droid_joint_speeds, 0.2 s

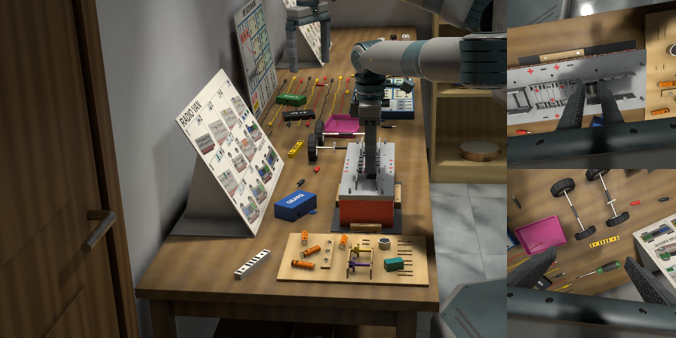R joints 116 52 -102 104 107 -95 105, 573 -321 258, 0 0 -100, 82 58 0, 128. L joints 101 37 -102 113 96 -82 54, 551 160 117, 0 1 -100, 35 94 0, 26. Torso joints 607. Base. Camera 1076 1739 760, -14 -92 -36, -98 18 -6

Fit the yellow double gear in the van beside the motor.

[0.00, 0.00, 0.00, 0.00, 0.00, 0.00, 0.00, 0.00, 0.13, 0.02, 0.09, -0.02, 0.16, -0.12, -0.09, 0.80, 0.000, 0.000, 0.000, 0.00]
